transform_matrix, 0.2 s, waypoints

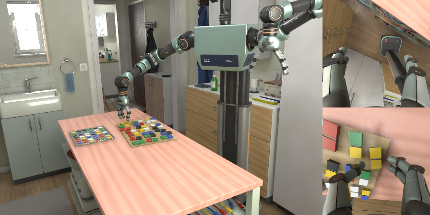R 357 -545 51, 0 0 -100, -24 -97 0, 51, tips 0 -35 146, 12 34 146, -12 34 146. L 314 326 392, 0 0 -100, 0 -100 0, 126, tips 0 75 145, 12 -74 147, -12 -74 147. Base. Camera 1537 687 564, -76 -60 -26, -61 79 -4
right matrix: 0.971 -0.239 -0.005 0.357 -0.239 -0.971 0.001 -0.545 -0.005 0.001 -1.000 0.051; gripper: 0.051; thumb: 0.000 -0.035 0.146; index: 0.012 0.034 0.146; middle: -0.012 0.034 0.146
left matrix: 1.000 -0.001 -0.002 0.314 -0.001 -1.000 0.001 0.326 -0.002 -0.001 -1.000 0.392; gripper: 0.126; thumb: 0.000 0.075 0.145; index: 0.012 -0.074 0.147; middle: -0.012 -0.074 0.147
base: 0.000 0.000 0.000

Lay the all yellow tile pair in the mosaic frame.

right matrix: 0.971 -0.239 -0.004 0.357 -0.239 -0.971 -0.001 -0.546 -0.004 0.002 -1.000 0.046; gripper: 0.052; index: 0.012 0.034 0.147; middle: -0.012 0.034 0.147
left matrix: 1.000 -0.001 -0.001 0.314 -0.001 -1.000 0.000 0.326 -0.001 0.000 -1.000 0.392
